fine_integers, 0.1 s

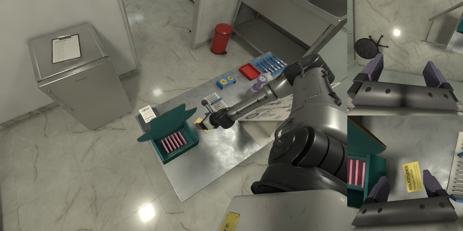R 295 -467 87, 52 -6 -85, -11 -99 0, 78. L 321 452 507, 23 -14 -96, -31 -95 6, 94. Base. Head -54 62. Camera 198 -52 874, 28 -38 -88, -81 -59 0
29484,-46739,8741,29882,-1723,8501,7840,32050,45197,50670,29783,-4633,3893,9400,0,0,0,-9398,10741

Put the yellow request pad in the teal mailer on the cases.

29420,-47464,7518,29997,-874,8627,7840,32055,45201,50671,29790,-4633,3891,9400,-5,8,-2,-9381,10740
